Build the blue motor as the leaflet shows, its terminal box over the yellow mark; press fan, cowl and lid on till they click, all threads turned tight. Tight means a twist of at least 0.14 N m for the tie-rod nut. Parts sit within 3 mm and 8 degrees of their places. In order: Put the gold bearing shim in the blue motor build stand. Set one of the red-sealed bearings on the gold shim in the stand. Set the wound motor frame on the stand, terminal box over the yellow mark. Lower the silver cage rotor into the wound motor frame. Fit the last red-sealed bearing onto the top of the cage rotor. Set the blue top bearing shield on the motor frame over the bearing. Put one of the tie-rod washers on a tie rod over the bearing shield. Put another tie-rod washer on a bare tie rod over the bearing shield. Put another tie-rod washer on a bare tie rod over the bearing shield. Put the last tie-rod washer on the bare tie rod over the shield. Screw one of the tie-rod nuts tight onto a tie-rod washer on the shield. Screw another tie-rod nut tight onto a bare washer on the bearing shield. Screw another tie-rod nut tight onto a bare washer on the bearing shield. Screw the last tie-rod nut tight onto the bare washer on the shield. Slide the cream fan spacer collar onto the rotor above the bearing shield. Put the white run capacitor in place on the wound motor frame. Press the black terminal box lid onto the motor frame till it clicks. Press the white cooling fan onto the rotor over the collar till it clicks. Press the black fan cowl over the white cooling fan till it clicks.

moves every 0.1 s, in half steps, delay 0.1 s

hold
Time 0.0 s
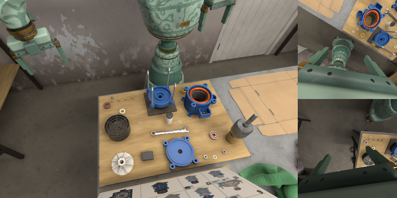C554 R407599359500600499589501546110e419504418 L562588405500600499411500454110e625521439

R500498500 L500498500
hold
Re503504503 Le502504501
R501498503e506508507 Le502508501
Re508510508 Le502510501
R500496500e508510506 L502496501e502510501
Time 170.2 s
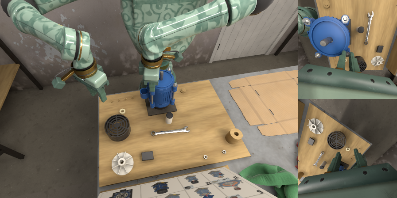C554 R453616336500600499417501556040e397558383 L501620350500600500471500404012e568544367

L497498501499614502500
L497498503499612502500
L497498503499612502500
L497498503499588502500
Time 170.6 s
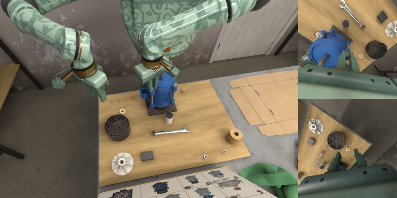C554 R452616336501600499417501556040e397558383 L501620350500600500409500459012e568542368

L497498503499544502500
hold
hold
L497498503499498502510
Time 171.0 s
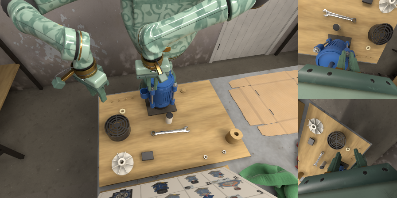C554 R452616336500600499417501556040e397558383 L501620350500600500401500489012e567542368

L497498503499498502507
L501498503
hold
L500498500500492500500
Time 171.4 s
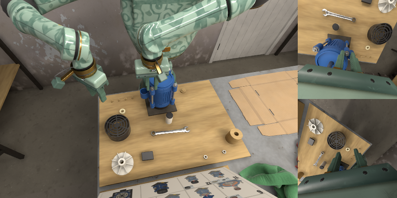C554 R452616336501600499417501556040e397558383 L501620351499600499401499488019e568542368

L500498500500454500500
L499496502500412500500
L501496503500392500500
L502498501502390501500
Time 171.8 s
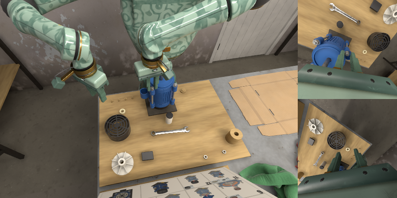C554 R452616336501600499417501556040e397558383 L500619351499600499416499446019e568542368

L502500501502390501500e508516497
L500500500500390500500
L500500500500388500500
L500498500500388500500
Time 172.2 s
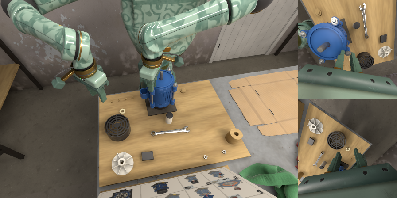C554 R452616336501600499417501555040e397558383 L501619350499600499483499401019e569545367

L501500503500390500500
L501500503500390500500
L499500502502390501500
L500498500502390501500
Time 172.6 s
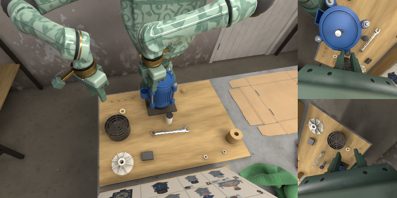C554 R452616336501600499417501556040e397558383 L501619350499600499562500422019e570548367

L500500500501390498500e503522499
L502500501501390498500
L501500503500390500500
L501500503500388500500
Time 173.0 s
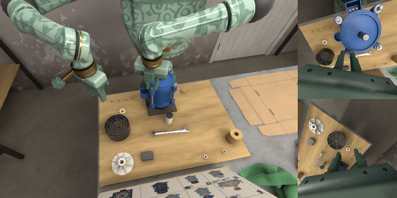C554 R452616336501600499417501556040e397558383 L501619350499600500600501494019e571552367

L499500502500388500500
L500498500500390500500
L500502500500390500500
L499502502500398500500
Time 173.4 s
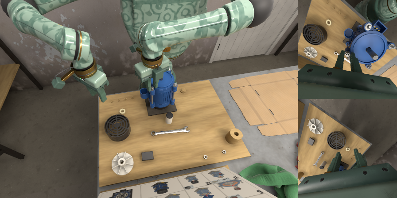C554 R452616336501600499417501556040e397558383 L501619350499600499571501570019e572556366

L501502503503436499500
L499502502500478500481
L499502502
hold
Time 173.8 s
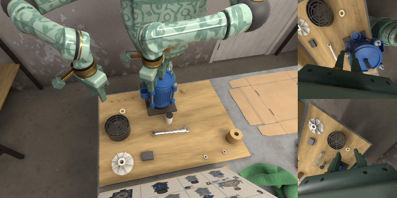C554 R452616336501600499417501555040e397558383 L501619350499600499539501592012e572558367

hold
L499502502500508500500
L499502502500546500500
L499502502500586500500
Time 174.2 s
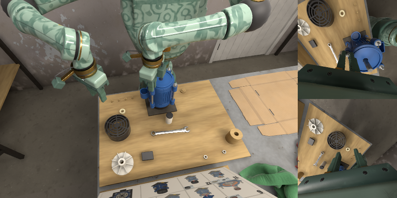C554 R452616336501600499417501556040e397558383 L501619350499600499544501590012e572557366

L499502502500604500500
L499502502500608500500
L499502502500608500500
L499502502498608499500
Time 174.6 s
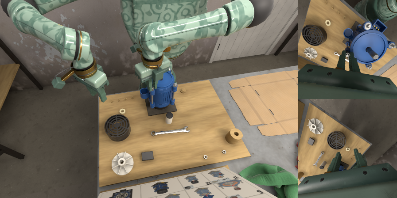C554 R452616336501600499417501556040e397558383 L501620350499600500594501534012e571553367

L499502502497608501500
L499502502499606502500
L497500501500606500500
L497500501500608500500
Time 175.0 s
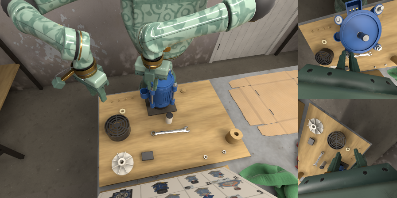C554 R452616336500600499417501556040e397558383 L501620350500600499590500456012e570549367

L497500501499608502500
L497500501499606502500
L497500501499606502500
L497500501499606502500
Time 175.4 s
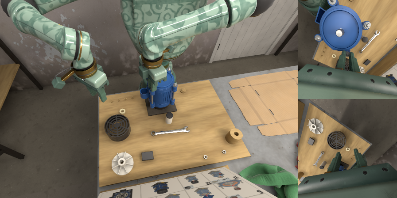C554 R452616336500600499417501555040e397558383 L501620350500600500521500402012e569546367

L497500501499606502500
L497500501497608501500
L497500501497608501500
L497500501499608502500
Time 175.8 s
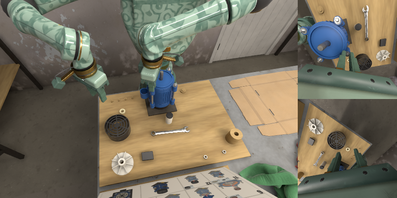C554 R452616336501600499417501556040e397558383 L501620350500600500453500412012e568543368

L497500501499608502500
L497500501499600502500
L497500501497564501500
hold
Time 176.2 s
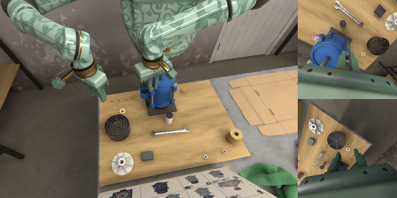C554 R452616336501600499417501556040e397558383 L501620350500600500406500465013e567542368

hold
hold
L500500500499504502510
L500500500499504502504
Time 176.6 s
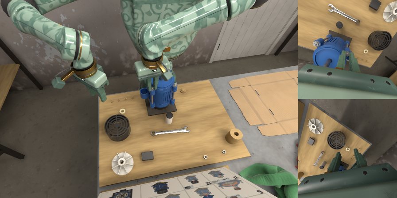C554 R452616336501600499417501556040e397558383 L501620351500600499405500469013e568541368

hold
L499500502500500500500
hold
hold
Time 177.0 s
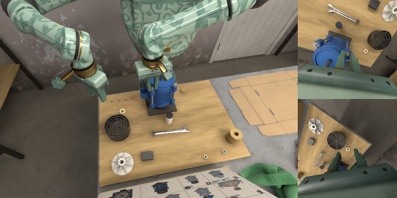C554 R452616336501600499417501556040e397558383 L501620350500600499404499471017e568541368

hold
hold
L500486500
L500472500
L500466500
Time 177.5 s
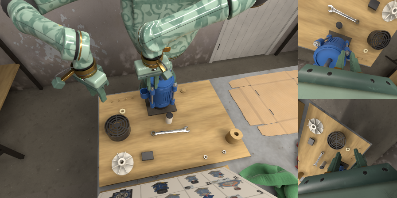C554 R452616336501600499417501556040e397558383 L501617350500600499404499471017e568540368

L499470502
L500482500
hold
L502498501
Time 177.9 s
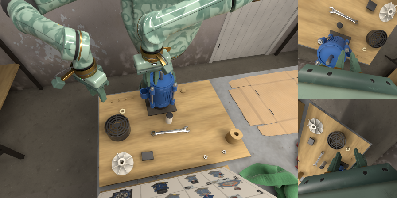C554 R452616336501600499417501556040e397558383 L501613350500600499404499471017e568537369

hold
hold
R500498500 L500498500e501508498
Re498508499 Le503510497
Re498512499 L500498500e505508498
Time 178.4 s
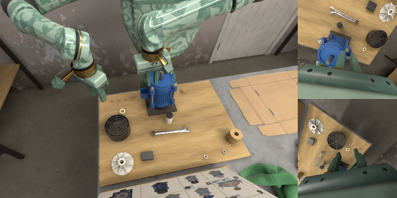C554 R452616336501600499417501556040e397558383 L501613350500600499404499471017e569538368

R502496501e497514497 Le505508498
Re497516497 L499496502e503510497
Re497518497 Le503512497
Re497514497 Le503510497
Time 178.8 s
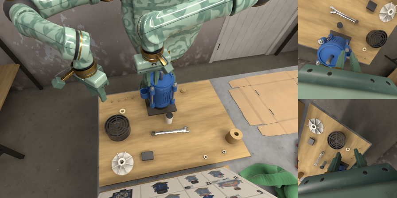C554 R452615336501600499417501556040e396562383 L501612350499600499404499471017e570540368

Re495516496 Le505514498
Re496522494 Le506514496
Re496526494 L500498500e506516496
R500498500e496524494 Le504516495
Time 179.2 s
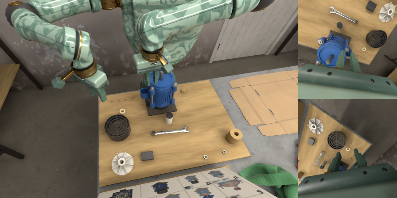C554 R453615336501600499417501556040e396567381 L501613350499600499404499471017e571544367

Re499522493 Le505516498
R499500502e499524493 Le503518497
Re499524493 L500500500e504520495
R500500500e499518493 L500500500e503514497
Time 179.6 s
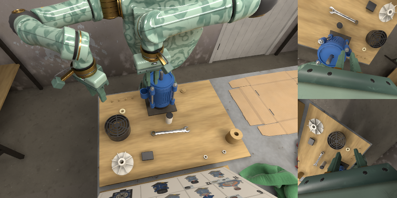C554 R452616336501600499417501556040e395572380 L501613350499600499404499471017e571548366

Re501510494 Le501508498
L501502503
L499500502
hold
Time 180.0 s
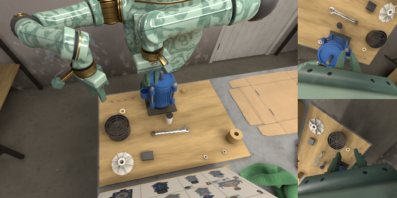C554 R452615336501600499417501556040e395573379 L501612350500600499404499471017e571549366

hold
hold
hold
L517498490500496500500
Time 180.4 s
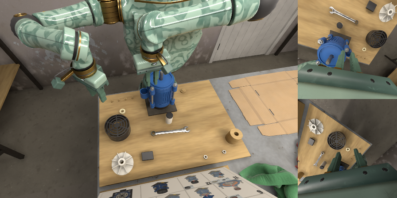C554 R452616336501600499417501556040e395573379 L501613350500600499404499471017e571549366

L536498476500490500500
L560512460500484500500
L578532449500478500500
L585544443500476500500
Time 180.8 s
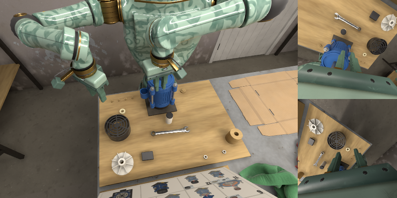C554 R452616336501600499417501556040e395573379 L512616342499600499408499460017e581551365

L585548443500476500500
L585550443500476500500
L584552445500476500508
L584552445500476500500
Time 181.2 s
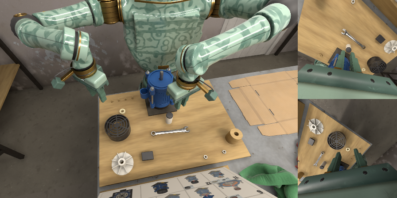C554 R452616336501600499417501556040e395573379 L531627329499600500417499444024e594558364

L584552445499476497500
L584554445499478497500
L582556446498478499500
L582556446498476499500
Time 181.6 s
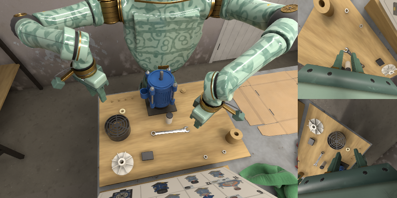C554 R452616336501600499417501556040e395573379 L549639317500600500429499430025e602566365

L583556444498476499500
L582554446498478499500
L577552448498480499500
L561542459498484499500
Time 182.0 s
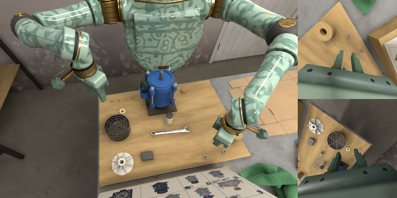C554 R452616336501600499417501556040e395573379 L569652303500600499443499418025e604576364

L543530470500488500500
L522514485500492500500
L506504496
L500498500498500499500
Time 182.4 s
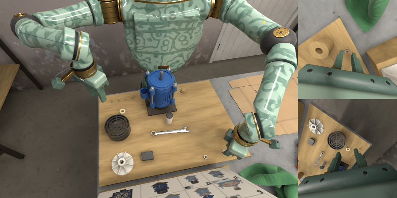C554 R452616336501600499417501556040e395573379 L573655300500600500447500415025e603580364

hold
hold
L500500500
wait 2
L497502503500468500500
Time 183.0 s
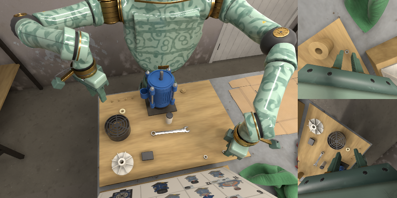C554 R452616336501600499417501556040e395573379 L573655300500600499447499415025e603580364

L497508503500438500500
L498520504500436500500
L498532504500448500500
L499532502500470500500
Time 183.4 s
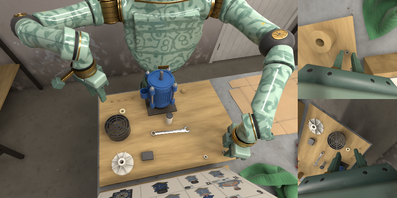C554 R452616336501600499417501556040e395573379 L573660301500600500488500401025e602583364

L499524502
L499514502
L500506500498500499476
hold
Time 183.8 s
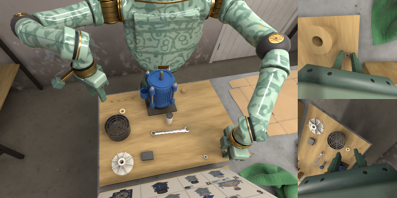C554 R452615336501600499417501556040e395573379 L573663301500600499492499400023e602584363

hold
hold
hold
L500506500
hold
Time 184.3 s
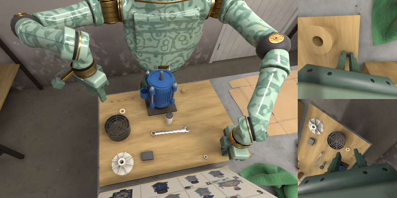C554 R452616336501600499417501556040e395573379 L573663301500600499492499400012e602584363

hold
L496480505500498500500
L490454513500494500500
L475428533500482500500
L461418555502468501500
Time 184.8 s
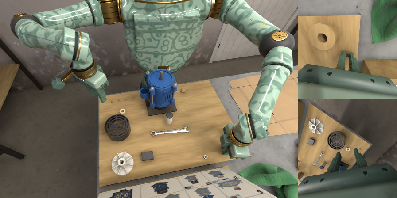C554 R452616336501600500417501556040e395573379 L571656303500600499497499400012e605578365

L453420569502460501500
L448426576502456501500
L445430579502452501500
L441434582502452501500
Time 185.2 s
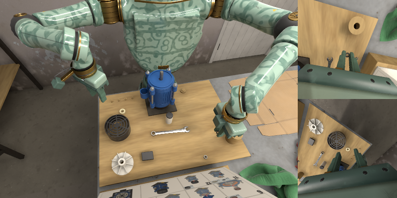C554 R452616336501600499417501556040e395573379 L561640318500600498527498404012e611566369

L441438583502452501500
L442440586502450501500
L440442585502448501500
L439444587502448501500
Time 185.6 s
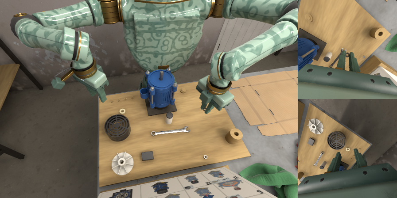C554 R452616336501600499417501556040e395573379 L546625338500600498564498423012e611559371

L438448589502448501500
L436452588502448501500
L436456590502448501500
L435460592502446501500
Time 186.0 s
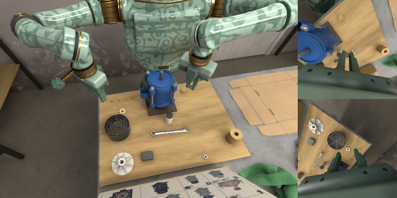C554 R452616336501600499417501556040e395573379 L535616354500600498586499450012e604553369

L435470592502446501500
L439482587502448501500
L455504565502462501500
L471520542502478501500
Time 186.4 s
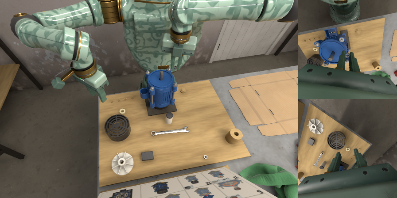C554 R452616336501600499417501556040e395573379 L522611373500600498599499486012e593552366

L487518521502490501500
L495506507502496501500
hold
hold
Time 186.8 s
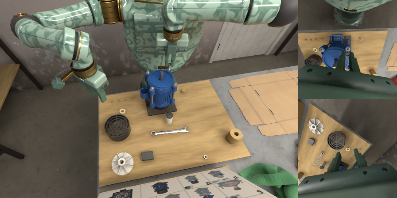C554 R452616336501600499417501556040e395573379 L519614377500600499600500493012e591554365

hold
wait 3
L503512503
L507524505
L507524505
